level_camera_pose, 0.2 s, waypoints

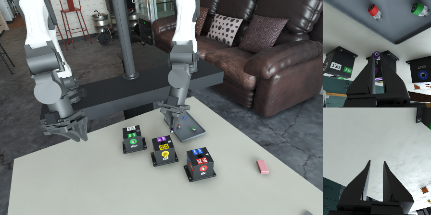R -283 419 494, 12 95 -30, 98 -17 -13, 24. L 2 471 582, -29 86 -42, 91 12 -39, 11. Camera 522, -5 55 83, 100 8 0
R429605374512595470598483487024 L500618395471586458591512461011

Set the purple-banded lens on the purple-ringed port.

L496617394475582449597519484001
